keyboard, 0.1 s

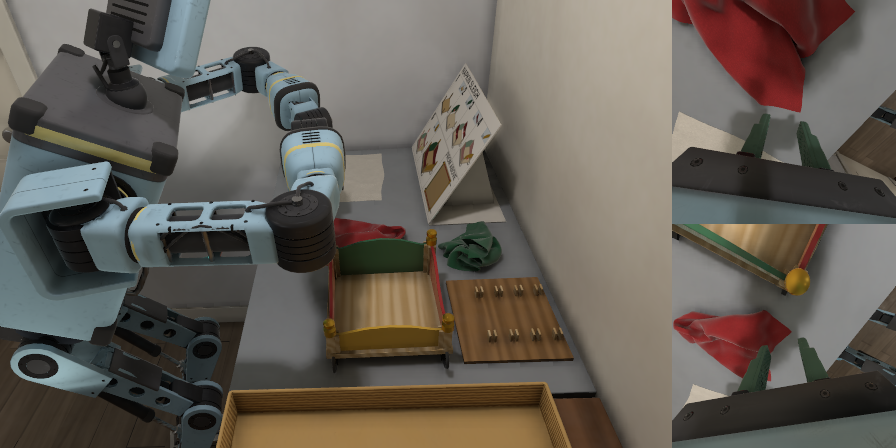R -82 646 915, 0 100 -1, -78 0 -63, 38. L -90 697 1084, -1 100 0, -96 -1 -27, 38. Base. Camera 1527, -4 58 81, 100 7 0

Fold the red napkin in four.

R> a1 s3 L> f10 s4
